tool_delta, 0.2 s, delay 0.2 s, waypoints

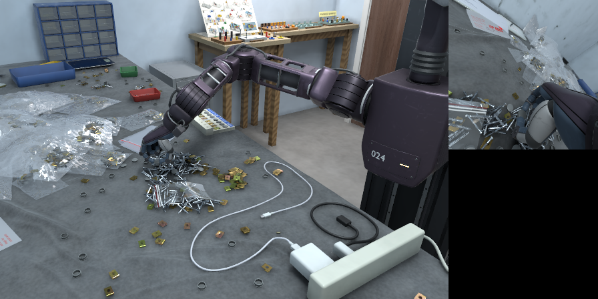R -171 466 832, 0 100 0, -97 0 23, 6, tips 15 25 90, 15 51 92, 6 37 57, -8 35 51, -18 34 46. Base. Camera 512, 0 45 89, 100 -1 0

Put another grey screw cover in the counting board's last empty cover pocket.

R434503500500499503497t500501500i500498499m500500500r500500500l500500500 B500500500
